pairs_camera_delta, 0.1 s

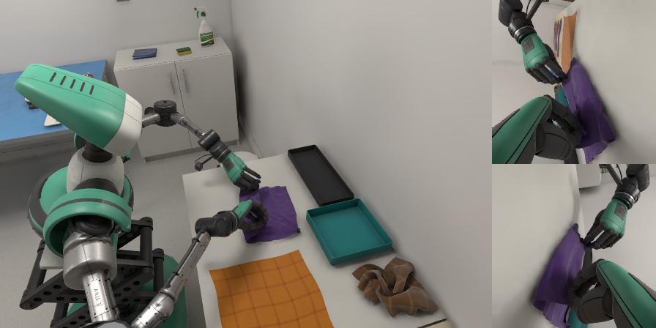R 42 189 969, 75 46 47, -6 -67 74, 0, tips 16 49 120, 22 59 125, 4 56 124, -13 53 121, -28 55 110. L 24 76 1112, 76 47 46, -16 -55 82, 0, tips 16 -47 121, 22 -59 126, 4 -55 124, -12 -53 122, -28 -54 109. Base. Camera 802, -5 -78 -63

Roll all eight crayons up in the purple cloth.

R: position x=+3 y=-2 z=-1 rotation rx=+0.1 ry=+2.8 rz=-3.6 thumb thumb_x=+3 thumb_y=+14 thumb_z=-7 index index_x=-2 index_y=-15 index_z=-6 middle middle_x=+1 middle_y=-5 middle_z=-2 ring ring_x=+0 ring_y=+0 ring_z=+0 | L: position x=+4 y=-3 z=-2 rotation rx=+0.7 ry=+2.9 rz=-3.7 thumb thumb_x=+2 thumb_y=-18 thumb_z=-9 index index_x=-2 index_y=+16 index_z=-6 middle middle_x=+0 middle_y=+4 middle_z=-2 ring ring_x=+0 ring_y=+0 ring_z=+0 little little_x=+0 little_y=+0 little_z=+0 | base forward=+0 left=+0 turn_left=+0.0
